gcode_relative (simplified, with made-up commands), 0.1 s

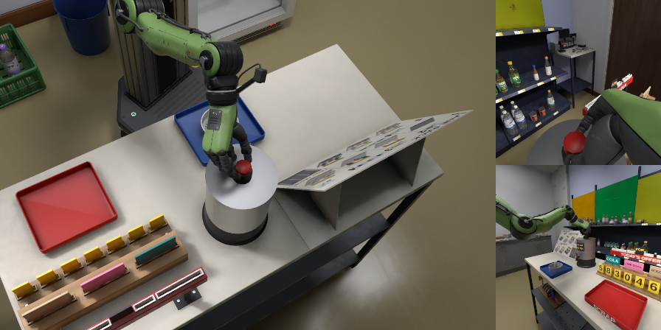R 649 -457 1111, 55 10 -83, 18 -98 0, 15, tips 15 26 124, 15 70 125, 6 43 74, -10 40 66. Base. Camera 918 -890 2058, -24 41 -88, 76 64 9

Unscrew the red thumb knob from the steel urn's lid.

G91 G1 X0.0 Y0.0 Z0.0 A0.0 B0.0 C0.0 S0.3
M100 (thumb) -0.1 5.6 -2.1
M100 (index) 0.0 -5.4 -2.0
